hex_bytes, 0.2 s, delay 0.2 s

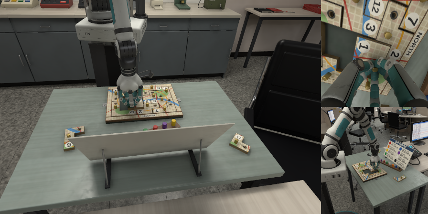R -109 524 695, 2 100 1, -45 2 -89, 8, tips 0 -9 147, 10 -3 147, 8 10 146, -7 11 146, -10 -3 146. Base. Camera 568, 2 62 79, 100 -4 0

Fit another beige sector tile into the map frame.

81C80B815800800800FFF800800800800800800800800800800800800800800800800800800
